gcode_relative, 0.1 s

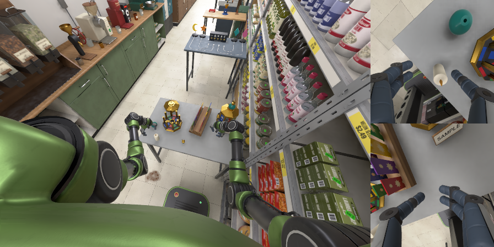R 598 -78 187, 17 6 -98, -39 -91 -13, 27, tips 0 -23 145, 12 21 147, -12 21 147. L 507 440 108, 0 0 -100, 74 -67 0, 73, tips 0 46 145, 12 -45 147, -12 -45 147. Base. Camera 102 21 1006, 52 15 -84, 27 -96 0

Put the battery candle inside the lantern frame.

T1 G91 G1 X0.0 Y0.0 Z0.0 A0.0 B0.0 C0.0 S27.4
T2 G91 G1 X-1.6 Y-13.4 Z0.8 A0.0 B0.0 C0.0 S74.0
